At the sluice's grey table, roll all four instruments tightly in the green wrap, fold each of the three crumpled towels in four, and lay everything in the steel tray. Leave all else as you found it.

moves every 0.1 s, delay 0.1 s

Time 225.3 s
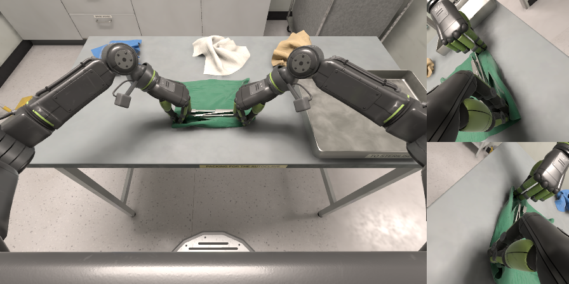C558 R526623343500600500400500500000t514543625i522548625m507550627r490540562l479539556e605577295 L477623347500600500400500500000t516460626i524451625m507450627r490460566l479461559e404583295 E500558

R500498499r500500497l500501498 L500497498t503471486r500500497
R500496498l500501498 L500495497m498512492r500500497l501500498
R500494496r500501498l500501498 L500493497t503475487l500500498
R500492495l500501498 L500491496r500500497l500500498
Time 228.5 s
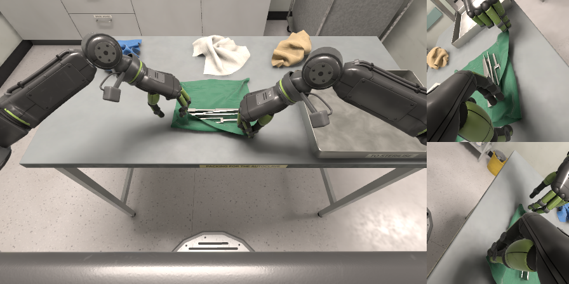C558 R527614326500600500400500500000t514543625i522548625m506550627r490543556l478542551e614573288 L473614345500600500401500485040t515481624i524425625m507426625r490459566l479461559e397578292 E500558

R500500496 L499498499
hold
hold
hold
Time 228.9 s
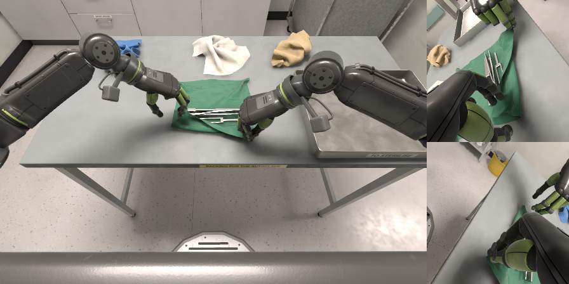C558 R527614325500600500400500500000t514543625i522548625m506550627r490543556l478542551e614573288 L472613346500600500401500483040t515481624i524425625m507426625r490459566l479461559e397578291 E500558

L500500501500500502500
L500501503500501504500
R500499499 L500503506499503506500
L500505509499504508500
L501507509499505509500
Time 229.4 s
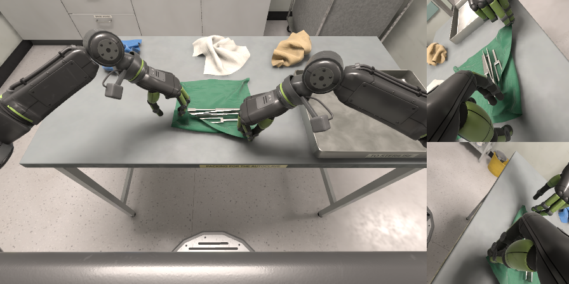C558 R527614325500600500400500500000t514543625i522548625m506550627r490543556l478542551e614573288 L472614347495600499401495485040t515481624i524425625m507426625r490459566l479461559e399577294 E500558

L500507508500504508500
L500507505500502505500
L500506502500501503500
L500506500
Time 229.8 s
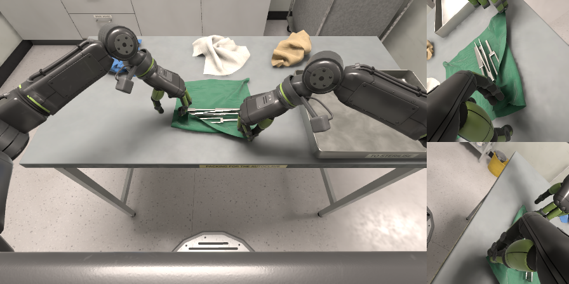C558 R527614325500600500400500500000t514543625i522548625m506550627r490543556l478542551e614573288 L471618351484599499402484491040t515481624i524425625m507426625r490459566l479461559e404576299 E500558

L500506499
L500506499
L500505500
L500503499
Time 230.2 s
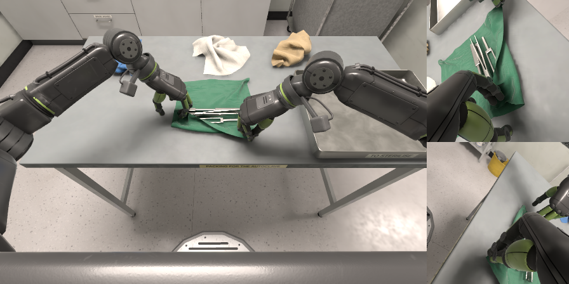C558 R527614325500600500400500500000t514543625i522548625m506550627r490543556l478542551e614573288 L471621351483598499402482491040t515481624i524425625m507426625r490459566l479461559e405577299 E500558

L499502499
hold
hold
hold
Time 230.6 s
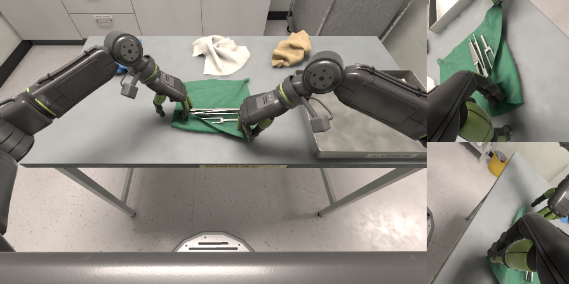C558 R527614325500600500400500500000t514543625i522548625m506550627r490543556l478542551e614573288 L471622351483598499402483491040t515481624i524425625m507426625r490459566l479461559e405578299 E500558

R500500499 L500499498m500499501
R500500498 L500499496
R500501497 L500499493
R500501496 L500499490
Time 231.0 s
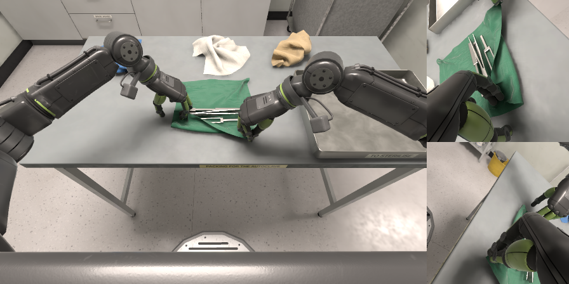C558 R527615324500600500400500500000t514543625i522548625m506550627r490543556l478542551e614573287 L471622351483598499402483491040t515481624i524425625m506426625r490459566l479461559e405578298 E500558

R500502496 L499499488
R501502496 L499499487
R501503496 L499499487
R501503496 L499499487
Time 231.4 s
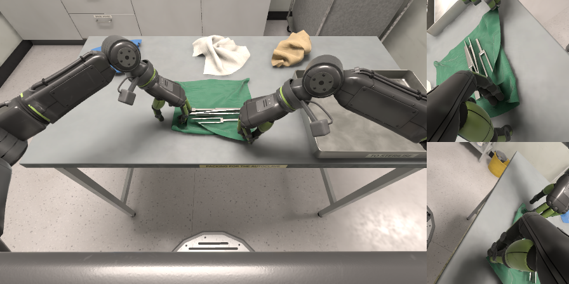C558 R527616323500600500400500500000t514543625i522548625m506550627r490543556l478542551e615574287 L471622346483598499402483491041t515481624i524425625m506426626r490459566l479461559e402578296 E500558

R500503495 L498499487
R500502495 L499499487
R500502496 L499499488
R501502497 L499499490
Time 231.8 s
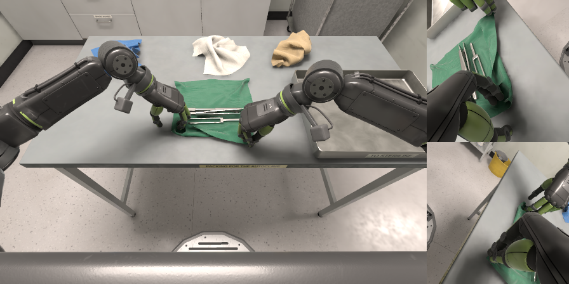C558 R527617322500600500400500500000t514543625i522548625m506550627r490543556l478542551e616574286 L470622342483598499402483491041t515481624i524425625m506426626r490459566l479461559e399579293 E500558

L500499493
R500500498 L500500495
hold
hold
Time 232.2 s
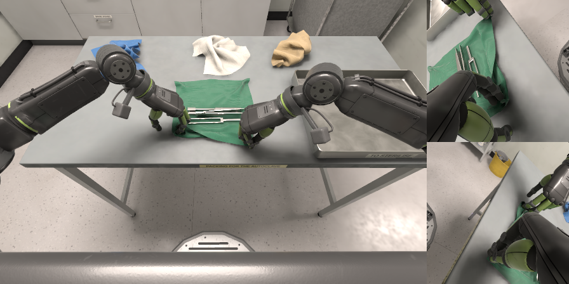C558 R528618321500600500400500500000t514543625i522548625m506550627r490543556l478542551e616574285 L470622338483598499402483491041t515481624i524425625m506426626r490459566l479461559e398579292 E500558

hold
L500499498
L499499496
L499499493
L499499490
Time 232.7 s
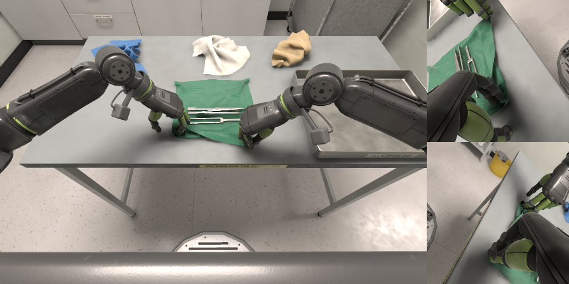C558 R528618321500600500400500500000t514543625i522548625m506550627r490543556l478542551e616574285 L470622337483598499402483491040t515481624i524425625m506426626r490459566l479461559e398579292 E500558

L499499488m500500499
L498499487
L498499487
L498500486
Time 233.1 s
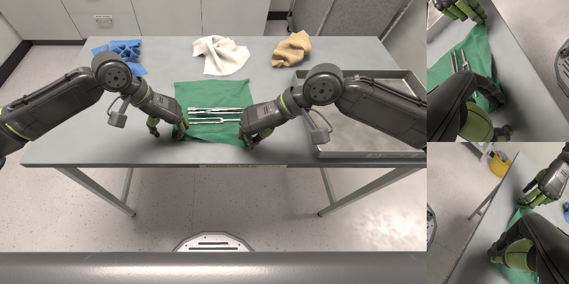C558 R528618321500600500400500500000t514543625i522548625m506550627r490543556l478542551e616574285 L469622332483598499402483491040t515481624i524425625m506426625r490459566l479461559e395579289 E500558

L498500486m500500501
L498499486i500501501
L498499486
L498500486
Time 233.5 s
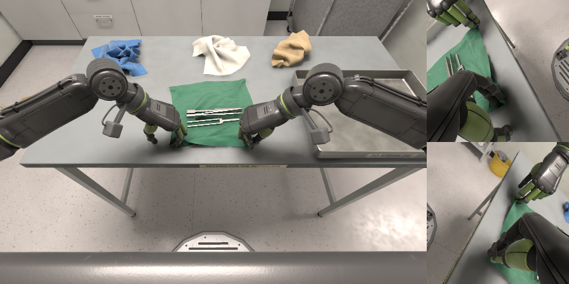C558 R528618321500600500400500500000t514543625i522548625m506550627r490543556l478542551e616574285 L469622326483599499402483491041t515481624i523425626m506426626r490459566l479461559e392579286 E500558

L498500486
L499500486
L499500486
L499500486
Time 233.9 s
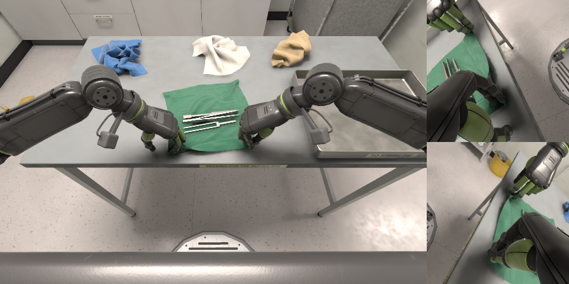C558 R528618321500600500400500500000t514543625i522548625m506550627r490543556l478542551e616574285 L468622321483599499402483491040t515481624i523427626m506426626r490459566l479461559e390579284 E500558

L499499487i501499499e494496495
L499498488500501499500
L500496492500502497500
L501494496500502495500
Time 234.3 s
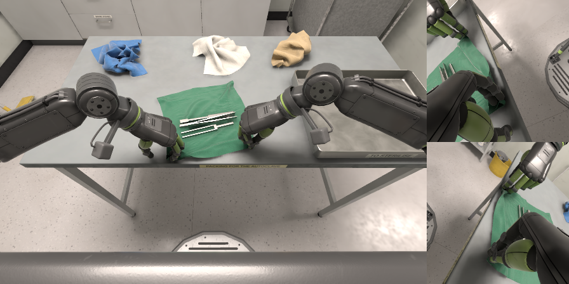C558 R528618321500600500400500500000t514543625i522548625m506550627r490543556l478542551e616574285 L468622316483599499402483492040t515481624i524426625m506426626r490459566l479461559e387578281 E500558

L502491499500503494500
L502490501500504493500
L503489503501504492500
L502490503501503493500
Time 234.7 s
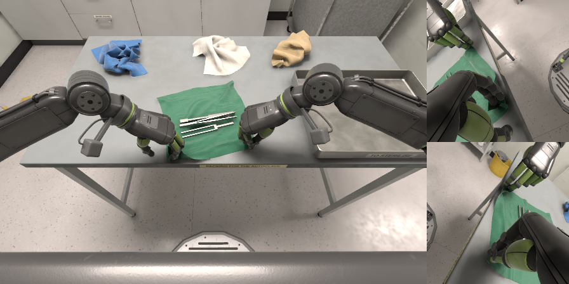C558 R528618321500600500400500500000t514543625i522548625m506550627r490543556l478542551e616575285 L469618316494600500400494497040t515481624i524426625m506426626r490459566l479461559e386577279 E500558

L502493502500502495500
L501496501
L501498500500501499500
hold
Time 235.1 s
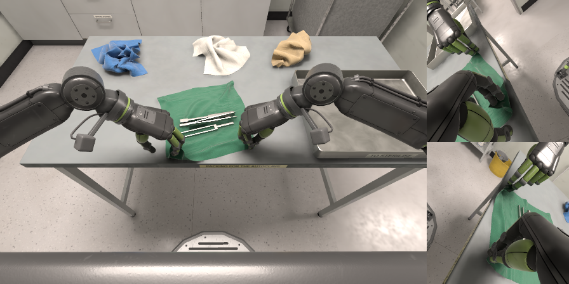C558 R528618321500600500400500500000t514543625i522548625m506550627r490543556l478542551e616575285 L470616317500600500400500499040t515481624i524426625m506426626r490459566l479461559e385577278 E500558

hold
hold
L501500499500499500500
L503501500500498500500
L507501501500497500500
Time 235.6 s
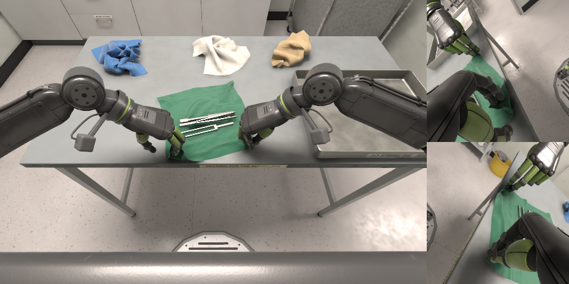C558 R528618321500600500400500500000t514543625i522548625m506550627r490543556l478542551e616575285 L471616317500600500400500499040t515481624i524426625m506426626r490459566l479461559e385577278 E500558

L510502502500496500500
L512503502500495500500
L513504502500494500500
L512504502501494500500
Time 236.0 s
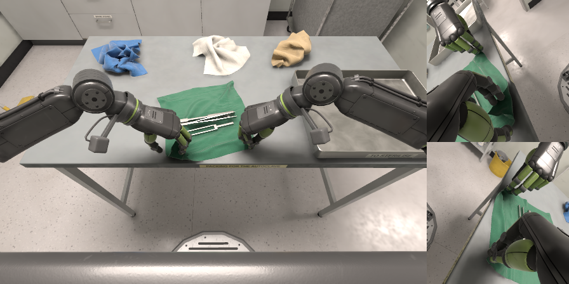C558 R528618321500600500400500500000t514543625i522548625m506550627r490543556l478542551e616574285 L475618318500600500400500492040t515481624i524426625m506426626r490459566l479461559e387579280 E500558

L510505502501495500500
L506505501
L503505500500499500500
L501505499
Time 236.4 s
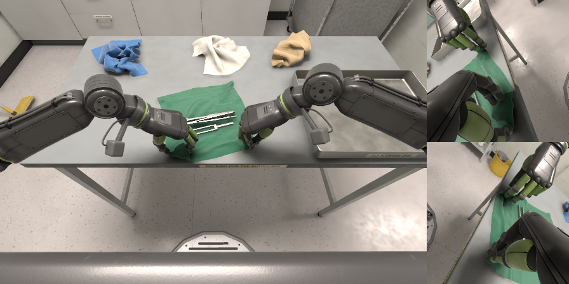C558 R528618321500600500400500500000t514543625i522548625m506550627r490543556l478542551e616574285 L479620319500600500401500487040t515481624i524426625m506426626r490459566l479461559e390581282 E500558

L500505499
L500505499
L500504499
L500503500
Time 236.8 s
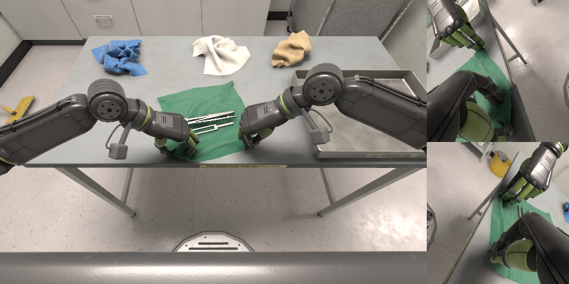C558 R528618321500600500400500500000t514543625i522548625m506550627r490543556l478542551e616574285 L479623319500600500401500486040t515481624i524426625m506426626r490459566l479461559e390582282 E500558

hold
L500500499
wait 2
Lt500496501i499504501m500505500
L501499499
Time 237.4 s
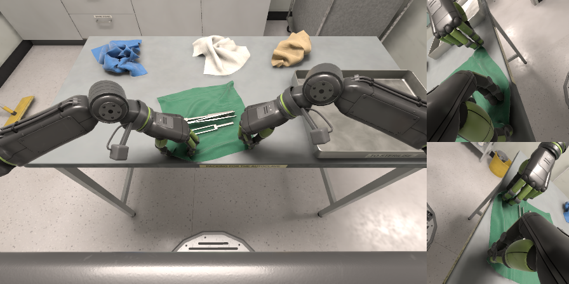C558 R528618321500600500400500500000t514543625i522548625m506550627r490543556l478542551e616574285 L479623319500600500401500486040t515481624i524426625m506426625r490459566l479461559e390583281 E500558

L502499500t500495500i500505500m500505500
L502500500t500494500i500506500m500506500
L502500500t500494500i500506500m500505500
L502500499i500506500m500506500
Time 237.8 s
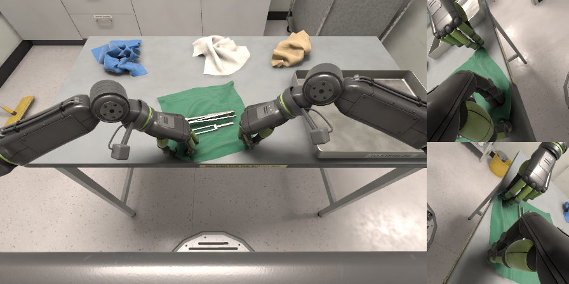C558 R528618321500600500400500500000t514543625i522548625m506550627r490543556l478542551e616575285 L479623320500600500401500486028t515476625i524432626m506433626r490459566l479461559e391583282 E500558

L502500499t500494500i500507500m500506500
L502500499t500494500i500507500m500506500
L502500499t500494500i500506500m500506500
L502500499t500494499i500507499m500506499
